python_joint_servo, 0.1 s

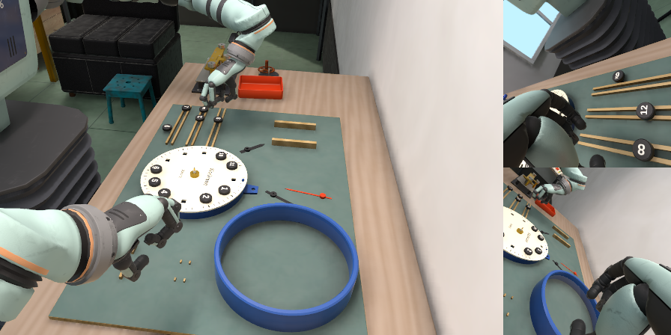R joints 67 97 -70 104 -39 46 95, 489 -310 173, 15 27 -95, 45 84 31, 17, tips 14 18 90, 14 60 92, 5 37 62. L joints 67 62 -60 89 151 -104 -63, 457 221 74, 1 -1 -100, 66 75 0, 21, tips 13 -16 91, 14 -62 92, 6 -36 63. Torso joints 215. Base. Camera 622 -597 520, -8 79 -60, 99 12 3
right.servo_j([1.176, 1.702, -1.227, 1.813, -0.677, 0.798, 1.656])
right.gripper.move(0.017)
right.move_thumb(0.014, 0.018, 0.090)
right.move_index(0.014, 0.060, 0.092)
right.move_middle(0.005, 0.037, 0.062)
left.servo_j([1.166, 1.086, -1.053, 1.549, 2.630, -1.812, -1.100])
left.gripper.move(0.021)
left.move_thumb(0.013, -0.016, 0.091)
left.move_index(0.014, -0.062, 0.092)
left.move_middle(0.006, -0.036, 0.063)
torso.move(0.215)
base.move(0.000, 0.000, 0.000)

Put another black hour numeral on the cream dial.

right.servo_j([1.177, 1.699, -1.228, 1.809, -0.679, 0.800, 1.656])
right.move_thumb(0.013, 0.018, 0.090)
right.move_index(0.013, 0.060, 0.092)
left.servo_j([1.099, 1.116, -1.038, 1.538, 2.617, -1.803, -1.160])
left.move_index(0.014, -0.062, 0.091)
left.move_middle(0.006, -0.036, 0.062)
